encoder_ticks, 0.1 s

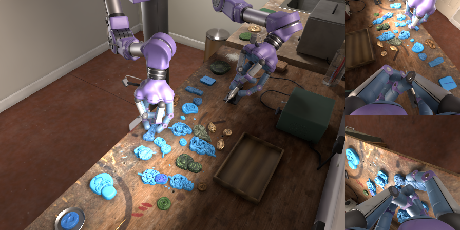R joints 34 9 81 32 -122 -49, 715 -412 25, 26 -32 -91, 13 95 -29, 0, tips 0 36 116, 29 -1 178, -1 28 178, 20 0 137. L joints 56 -12 44 75 -109 95, 759 -81 104, 2 -74 -67, -69 -50 53, 0, tips 0 -36 115, -19 0 137, 0 -30 179, -30 0 179. Camera 1265 -659 660, -62 38 -69, 52 85 0
2433,2145,2972,2409,658,1489,0,0,36,116,29,-1,178,-1,28,178,20,0,137,2687,1912,2549,2903,810,3130,0,0,-36,115,-19,0,137,0,-30,179,-30,0,179

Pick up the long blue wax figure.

2431,2144,2970,2404,664,1486,0,0,35,121,33,4,181,2,35,181,25,0,127,2688,1912,2547,2902,811,3129,0,0,-34,122,-25,0,126,0,-29,179,-29,0,179
